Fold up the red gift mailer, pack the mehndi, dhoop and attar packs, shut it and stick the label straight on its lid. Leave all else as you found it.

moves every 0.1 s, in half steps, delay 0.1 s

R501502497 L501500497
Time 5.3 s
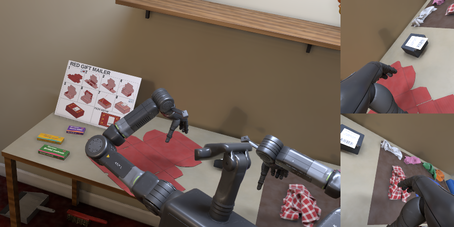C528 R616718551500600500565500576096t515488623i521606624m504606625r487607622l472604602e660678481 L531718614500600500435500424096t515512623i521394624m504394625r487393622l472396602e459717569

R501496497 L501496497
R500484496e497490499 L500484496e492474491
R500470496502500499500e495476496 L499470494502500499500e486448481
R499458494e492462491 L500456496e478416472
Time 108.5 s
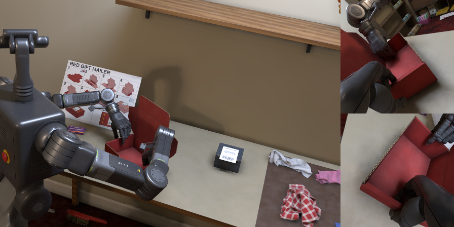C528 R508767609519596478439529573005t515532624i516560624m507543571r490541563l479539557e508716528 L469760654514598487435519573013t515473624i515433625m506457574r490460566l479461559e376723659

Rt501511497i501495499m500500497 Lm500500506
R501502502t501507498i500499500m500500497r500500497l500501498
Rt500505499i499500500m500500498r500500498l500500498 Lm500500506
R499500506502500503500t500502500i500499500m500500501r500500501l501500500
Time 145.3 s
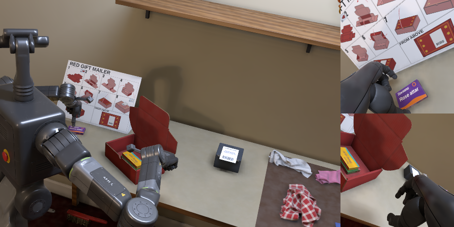C528 R519736570509598519541479589023t515521624i515573625m506544574r490540566l478539559e500696461 L410757685500600500495500400052t514499625i515409626m506456574r490460566l479461560e330717657

hold
L500502500
L500504500
L496518505500498500500
L493532511
L495542508
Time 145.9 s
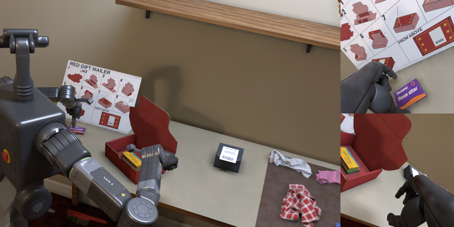C528 R519736570509598519541479589023t515521624i515573625m506544574r490540566l478539559e500696461 L410759686500600500496500400052t514499625i515409626m506456574r490460566l479461560e329718656

L498546504t500498500i500501500
L500544500t500496500i500503500
L500534500
L500518500t501496500i500503500
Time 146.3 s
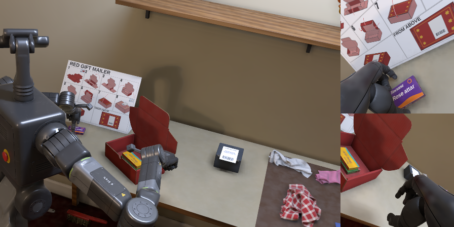C528 R519736570509598519541479589023t515521624i515573625m506544574r490540566l478539559e500696461 L409768687500600500496500400047t514495625i515411626m506456574r490460566l479461560e329720654

Lt500496500i500503500
L500502500t500496500
Lt500496500i500503500
Lt500497500i500503500
Lt500497500i500503500
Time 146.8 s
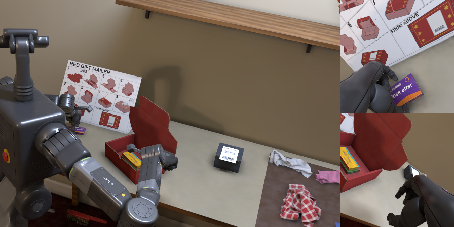C528 R519736570509598519541479589023t515521624i515573625m506544574r490540566l478539559e500696461 L409769687500600500496500400038t515489625i515416626m506456574r490460566l479461560e329721654

Lt500497500i500503500
Lt500497500i500504500
Lt500497500i500504500
Lt500497500i500504500
Lt500496500i500505500
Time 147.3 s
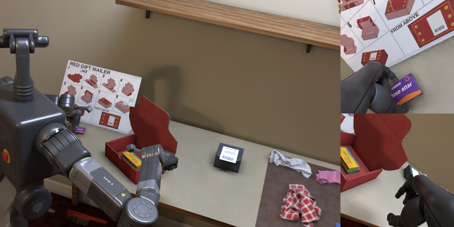C528 R519736570509598519541479589023t515521624i515573625m506544574r490540566l478539559e500696461 L409769687500600500496500400033t514486625i515421626m506456574r490460566l479461560e329721654

Lt500501500i500501500
Lt501496499i501505499
Lt501491499i501509499m500500497r500499498l500500498
Lt501488498i501511498r500500497l501500497
Lm500500497r500500497
L500494500t501487498i501512498m500500497r500500497l501499497
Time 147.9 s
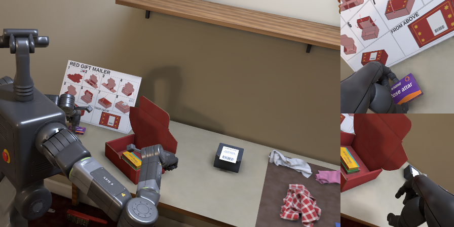C528 R519736570509598519541479589023t515521624i515573625m506544574r490540566l478539559e500696461 L409769687500600500496500400031t515485624i515423625m507456571r490460563l479461557e329721654

L500484500m500500497r500500497
L500470500m500500497l500500498
L500458500t500488499m500500497r500499497l500500498
L500448500498498501500e503478517
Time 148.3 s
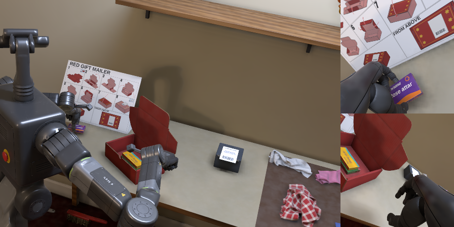C528 R519736570509598519541479589023t515521624i515573625m506544574r490540566l478539559e500696461 L409764687500600500496500400031t515485624i515423625m507456568r490460560l479461555e329719655

L501448502m500500497r500499497l500499498
L501468502500500500500
L500490500
Lm500499498r500499499l500499499
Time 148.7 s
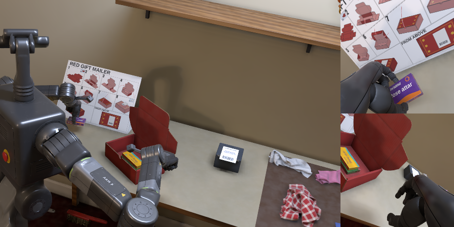C528 R519736570509598519541479589023t515521624i515573625m506544574r490540566l478539559e500696461 L409755687500600500496500400031t515485624i515423625m507456564r490459557l478460552e329716657

hold
L500498500
L500472500
L505442497500502500500
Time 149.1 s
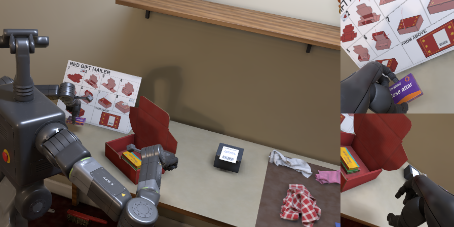C528 R519736570509598519541479589023t515521624i515573625m506544574r490540566l478539559e500696461 L409752687500600500496500400031t515485624i515423625m507455563r490458556l478459551e330715658

L531428478500510500500
L562434456500518500500
L588460438500526500500
L601486427500530500500
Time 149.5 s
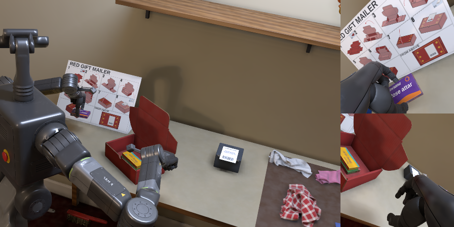C528 R519735570510598519541479589023t515521624i515573625m506544574r490540566l478539559e500696461 L420739679500600500484500401031t515485624i515423625m507455563r490458556l478459551e342718661

L606498424500532500500e604528504
L603500426500530500500e602520500
L604502425498532501500
L604502425497532499500
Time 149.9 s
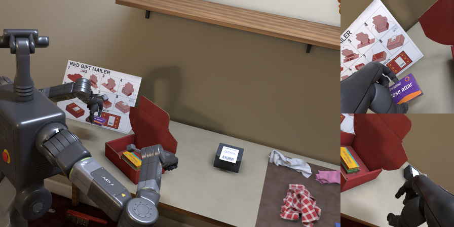C528 R519736570509598519541479589023t515521624i515573625m506544574r490540566l478539559e500696461 L442739663499600500462500407031t515485624i515423625m507455563r490458556l478459551e364723661

L604500425499532498500
L602500425501532497500
L603500424501532497500e593496475
L603502426500530500500e589490473
